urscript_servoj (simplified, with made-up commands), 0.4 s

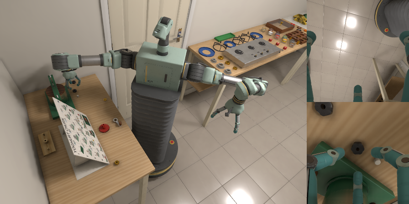R joints 105 50 109 105 69 68 -47, 54 -652 70, 0 0 -100, 55 83 0, 52, tips 0 -34 146, 30 17 147, -29 17 147. L joints 132 97 -100 133 -137 155 -115, 241 441 286, 1 0 -100, 0 -100 0, 142, tips 0 82 147, 71 -41 147, -71 -41 147. Torso joints 430. Base. Camera 994 133 1113, -67 -11 -73, -23 97 7
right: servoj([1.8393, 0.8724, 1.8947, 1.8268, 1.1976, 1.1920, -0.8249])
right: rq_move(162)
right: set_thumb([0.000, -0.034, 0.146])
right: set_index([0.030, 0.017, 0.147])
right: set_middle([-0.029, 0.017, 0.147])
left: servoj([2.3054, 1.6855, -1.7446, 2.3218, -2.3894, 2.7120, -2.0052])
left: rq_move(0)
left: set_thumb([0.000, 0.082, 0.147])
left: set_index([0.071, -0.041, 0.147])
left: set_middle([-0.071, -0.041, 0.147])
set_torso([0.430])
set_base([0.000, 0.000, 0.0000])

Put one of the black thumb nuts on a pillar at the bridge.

right: servoj([1.7435, 0.9177, 2.0515, 1.7743, 1.2878, 1.1058, -0.8062])
right: rq_move(218)
right: set_thumb([0.000, -0.024, 0.144])
right: set_index([0.017, 0.010, 0.143])
right: set_middle([-0.018, 0.010, 0.143])
left: servoj([2.3051, 1.6857, -1.7443, 2.3215, -2.3899, 2.7124, -2.0061])
